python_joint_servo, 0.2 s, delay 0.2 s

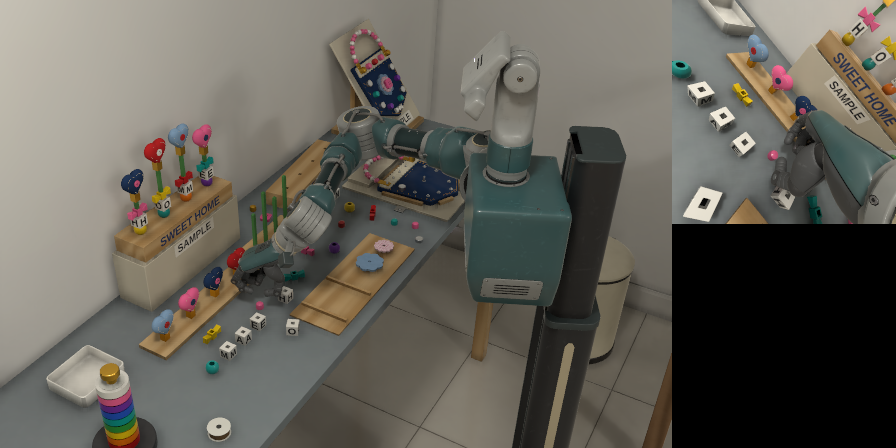R joints 77 40 -92 118 39 -84 88, 518 -56 33, 0 0 -100, 99 -11 0, 11, tips 18 29 107, 18 66 107, 7 44 74, -10 40 66, -22 39 60. Torso joints 618. Base. Camera 225 1274 1155, 8 -82 -57, -100 -10 0
arm.servo_j([1.349, 0.692, -1.603, 2.052, 0.689, -1.458, 1.540])
arm.gripper.move(0.011)
arm.move_thumb(0.018, 0.029, 0.107)
arm.move_index(0.018, 0.066, 0.107)
arm.move_middle(0.007, 0.044, 0.074)
arm.move_ring(-0.010, 0.040, 0.066)
arm.move_little(-0.022, 0.039, 0.060)
torso.move(0.618)
base.move(0.000, 0.000, 0.000)

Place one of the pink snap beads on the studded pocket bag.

arm.servo_j([1.342, 0.679, -1.608, 2.041, 0.679, -1.464, 1.544])
arm.gripper.move(0.012)
arm.move_little(-0.021, 0.039, 0.060)
